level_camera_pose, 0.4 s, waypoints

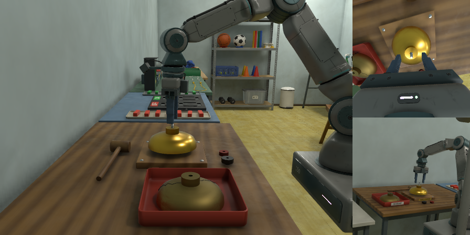R -11 211 897, -2 100 0, 16 0 99, 56. Camera 338, 0 23 97, 100 0 0
R497553474498600500516500599056

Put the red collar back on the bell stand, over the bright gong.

R515544476499600500519500598056
